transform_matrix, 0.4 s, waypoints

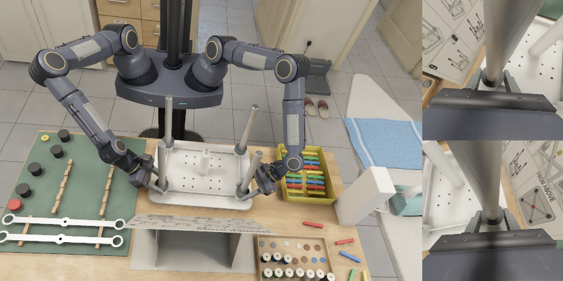R 545 5 76, 10 70 -71, 99 -14 0, 49. L 554 305 76, 21 -69 -70, -96 -29 0, 49. Base. Camera 1086 64 1061, -61 10 -79, 0 99 13
right matrix: 0.095 0.990 0.100 0.545 0.700 -0.138 0.701 0.005 0.708 0.004 -0.706 0.076; gripper: 0.049
left matrix: 0.206 -0.957 0.206 0.554 -0.667 -0.291 -0.685 0.305 0.716 0.004 -0.698 0.076; gripper: 0.049
base: 0.000 0.000 0.000

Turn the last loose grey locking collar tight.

right matrix: 0.440 0.780 0.445 0.543 0.553 -0.626 0.550 0.004 0.707 0.004 -0.707 0.077; gripper: 0.060
left matrix: -0.179 -0.968 -0.177 0.556 -0.682 0.252 -0.687 0.305 0.709 -0.002 -0.705 0.074; gripper: 0.060
base: 0.000 0.000 -0.001
